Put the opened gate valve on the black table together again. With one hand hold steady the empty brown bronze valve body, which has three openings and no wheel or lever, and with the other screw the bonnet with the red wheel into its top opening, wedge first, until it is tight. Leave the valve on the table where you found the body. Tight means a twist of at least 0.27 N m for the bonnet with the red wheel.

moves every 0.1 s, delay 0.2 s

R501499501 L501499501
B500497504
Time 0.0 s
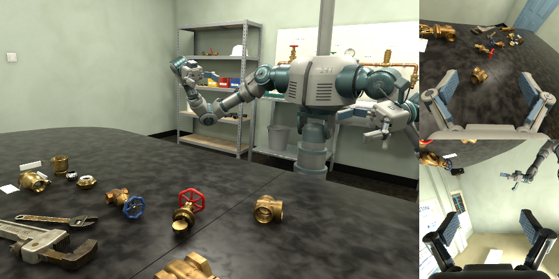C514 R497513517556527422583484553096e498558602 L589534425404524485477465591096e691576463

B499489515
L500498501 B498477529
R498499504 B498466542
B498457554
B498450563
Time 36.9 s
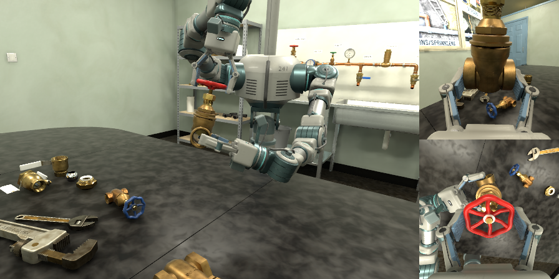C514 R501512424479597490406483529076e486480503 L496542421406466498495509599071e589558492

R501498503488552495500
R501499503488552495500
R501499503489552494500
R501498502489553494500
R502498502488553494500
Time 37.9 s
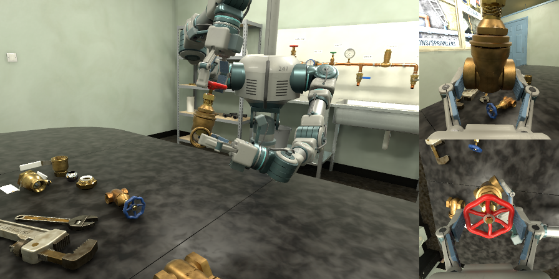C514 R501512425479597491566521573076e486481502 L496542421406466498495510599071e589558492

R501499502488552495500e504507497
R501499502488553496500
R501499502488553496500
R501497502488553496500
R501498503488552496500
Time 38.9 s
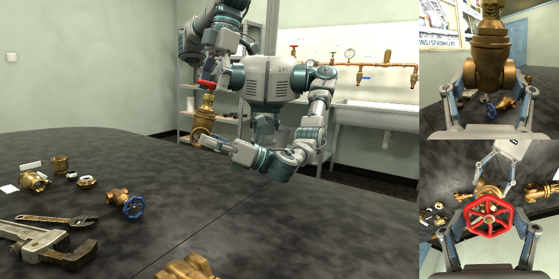C514 R501512424480597490533497406076e485483502 L496542421406466498495509599071e589559492

R501499503490553495500
R501499503490552495500
R501499503490549495516
R501498503494531497500
R501498503498511499500
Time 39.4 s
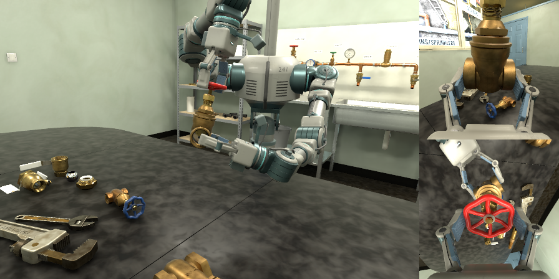C514 R501512424479597490439479424076e485483502 L496542421406466498495509599071e589559492

hold
hold
hold
R502498503504480502504
R502498504508460504500
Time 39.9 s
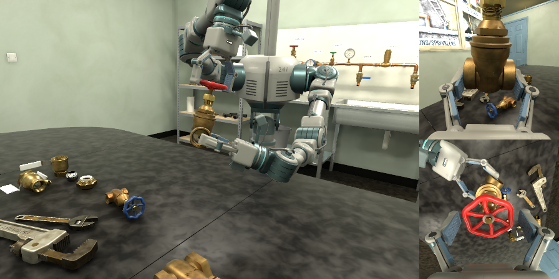C514 R501512424479597490425478437092e485483502 L496542421406466498494509599071e589559492

R502497504509454505500
R501498503508458503500
R501499502504473496500
R501500502500488487500
R500501502497495477500
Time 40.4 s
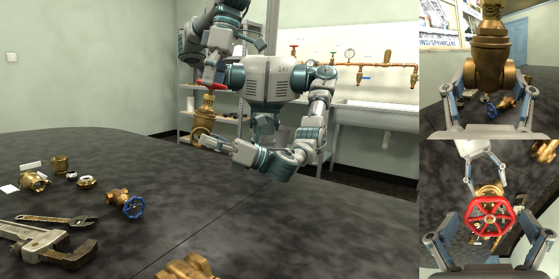C514 R501512425484598489485487402096e483483502 L496542421406466498495509599071e589559492

R498504502496497470500
R495507502496497467500
R495510501496496466500
R497513500496496467500
R499517500496496467500
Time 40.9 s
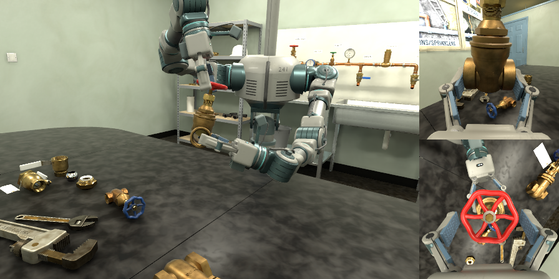C514 R500516425537591483487487402096e464496507 L496542421406466498495509599071e589559492

R503519499496496467500
R506518499497496469500
R506513500498497477500
R506507501498498486500
R505502502499499494500
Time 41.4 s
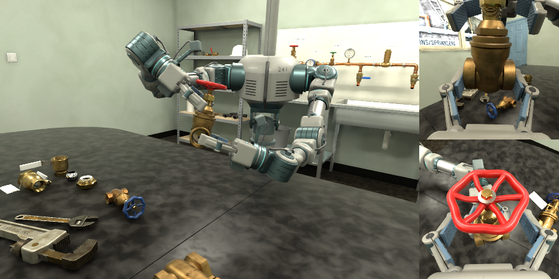C514 R500526423581556482486487402096e457516511 L496542421406466498495509599071e590559492

R503499503500500498500
hold
hold
R503498501499500501500
R505498501499501501460
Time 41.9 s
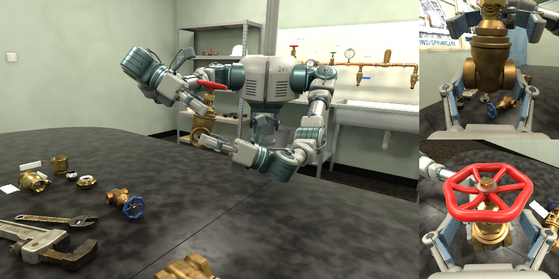C514 R501527423584551482486487402096e457519511 L496542421406466498495509599071e590559492

R504498502500501501460
R502498502500500501460
R502497502500500500460
R502498502500500500460
R501498502500500500490
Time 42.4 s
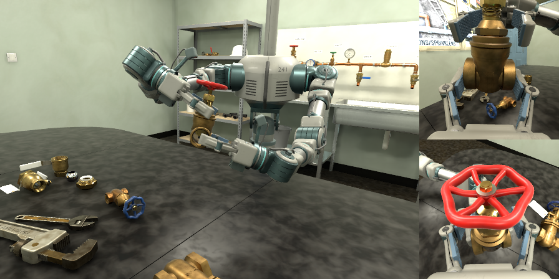C514 R502527423583552481486487402061e457519511 L496542421406466498495509599071e590559492

R501498502499501500490
R501498502498506500490
R501498501498511499500
R501497501497513499500
R501497501496514499500
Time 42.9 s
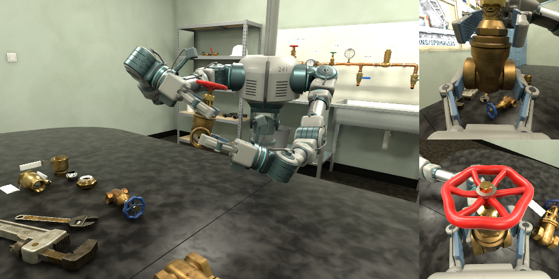C514 R501527422582551473478485404058e454521514 L496542421406466499495509599071e589559491

R501498500496515499500
R500498500496514498500
R500497500497513498500
R501497501497511499500
R501497501497510499500
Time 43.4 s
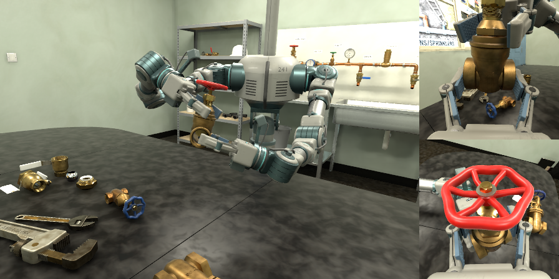C514 R501527422574546451454481413058e445526523 L496542421406466500496510599071e589558491

R501498500497509499500e497507505
R501498501498507500500
R501498501498505500500
hold
hold
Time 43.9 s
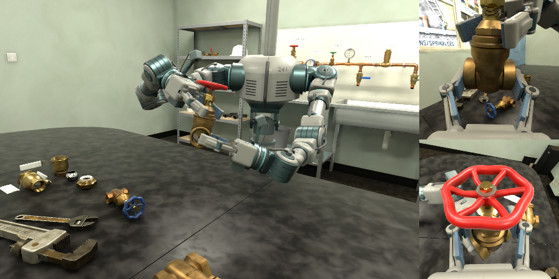C514 R501527422568544441444480420058e443528527 L496542421406466500496510599071e589558491

R501498501499502500532
hold
hold
hold
hold
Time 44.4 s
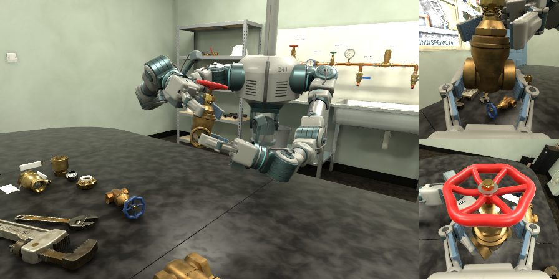C514 R501527422567543440443479421089e442528527 L496542421406466498494509599071e590559492

hold
R500497503
R494492509
R485486516500499501500
R475480524
R471476528500498500500 L501495502501500500500
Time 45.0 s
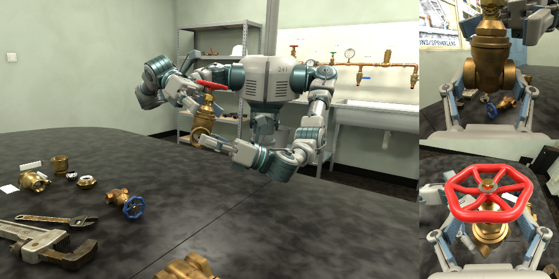C514 R499525424567544440443479421090e440527530 L496542421406466498495509599071e590559492

R480480522501497500500 L501496502504501499500
R494487511501496500500 L502496503508502497500
R501492503 L504498502515504495500
L505499502522506493500
R503497502 L506501503525506492500
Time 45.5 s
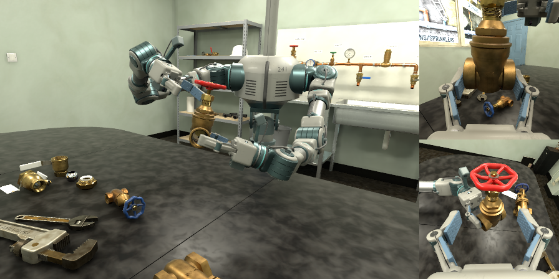C514 R488517433569544443446479418090e435524536 L496542421404471497497500600071e592560491

L506502503525505492500
L507506503526504492500
L508508503526503492500
L510510503525501491500
L511510503525500491500
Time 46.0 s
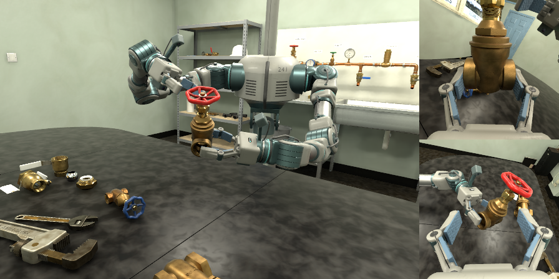C514 R489517433570544443446479418090e435524536 L498546422401490496501452588071e603560488

L512513504525499491500
L513515504525498491500
L514517503524497491500
L515518503523496492500e510496497
L516520504523495491500e510497498
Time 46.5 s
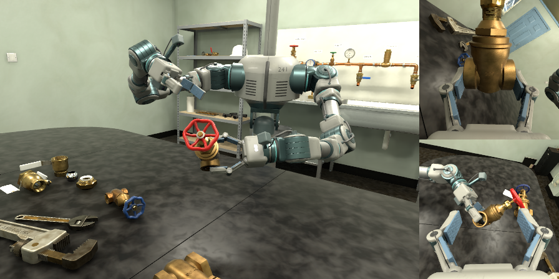C514 R489517433570544443446480418090e435524536 L504556422401514494485417554071e614557483

L516521504523493490500
L517522504522492490500
L518521504521491490500
L519519504521490489500
L520514504520489489500
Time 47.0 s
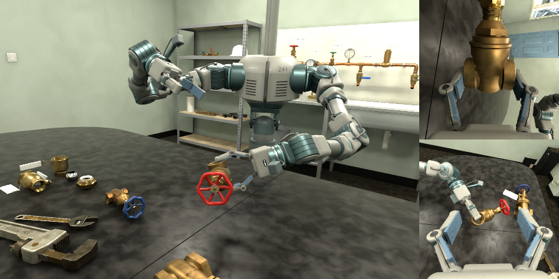C514 R489517433570544443446480418090e435524536 L512570423407537493462408509071e623554482

L521500503519488488500
L521485503519487487500
L521479503518485487500
L521483504516485486500
L522487503515484485500
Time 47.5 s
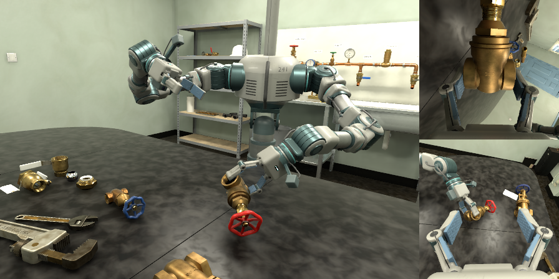C514 R489517433570544443446480418090e435524536 L521574424420560492445423467071e629546478

L521490503514484485500
L520494503512483484500
L519498503510483482500
L517502503509483481500
L515505503508483480500
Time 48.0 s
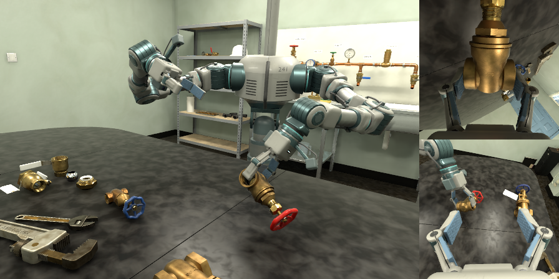C514 R489517433570544443446480418090e435524536 L533570425448585491445459427071e629532472

L512510502505484479500
L508515502504485477500
L503519502503487475500
L500521502502489474500
L499520502500493478500
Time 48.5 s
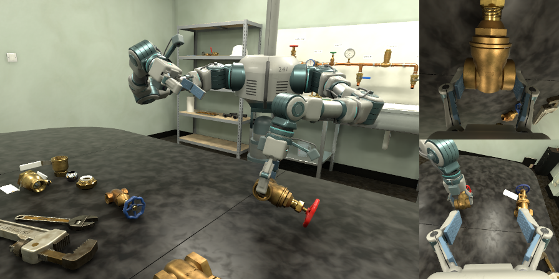C514 R489517433569544443446480418090e435524536 L539577425483598492460486410071e618526470

L500515502499497484500
L501506503500498489500
L502499503500499493500
hold
L502495502
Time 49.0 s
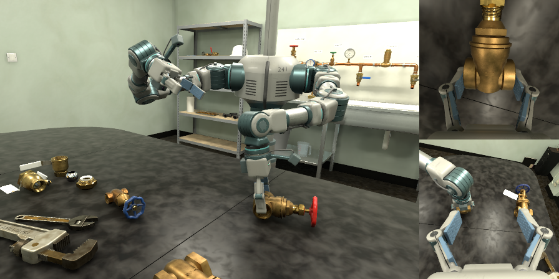C514 R488517433570544443446480418090e435524536 L539588425519598494469500405071e595526474

L501495502500500498500
L501495502
hold
hold
L502495502500500498500
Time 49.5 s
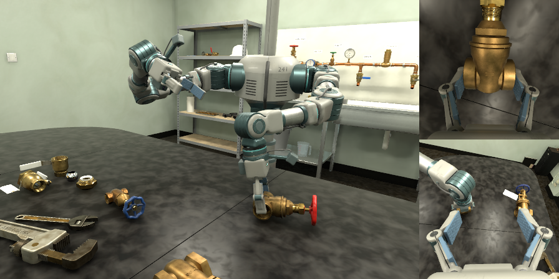C514 R489517433570544443446480418090e435524536 L538588425522597494469501405071e593525475

R502498501
hold
hold
hold
L502496501
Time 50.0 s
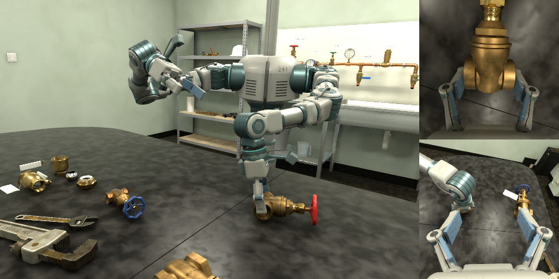C514 R489517433570544443446480418090e435524536 L539588425523597494469502405071e592525475

L502498500
R501498501 L502500499499501498500
L502500500
L502499502
L502498502
L502498502
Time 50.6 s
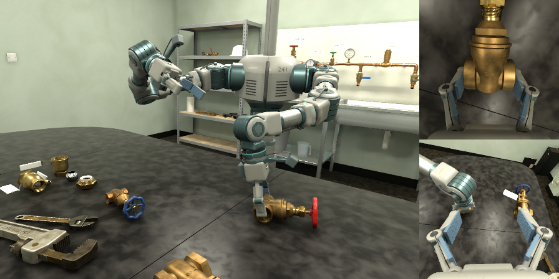C514 R489517433570544443446480418090e435524536 L539590424523597494469501405071e591526476

L501500502
L501501502
L502496502
hold
hold
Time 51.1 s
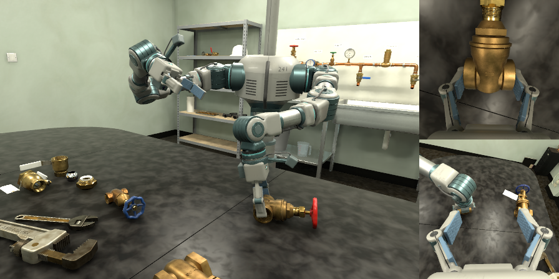C514 R489517433570544443446479418090e435524536 L539590424523597493469501405071e590526476

hold
hold
hold
L502498502500500501525
hold
hold
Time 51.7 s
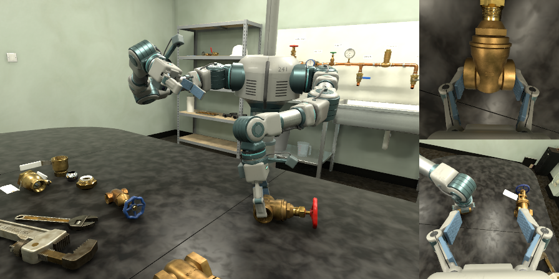C514 R489517433570544443446480418090e435524536 L539590424523597493469501405071e591526476

hold
L501499502
hold
L501497502
L500492502
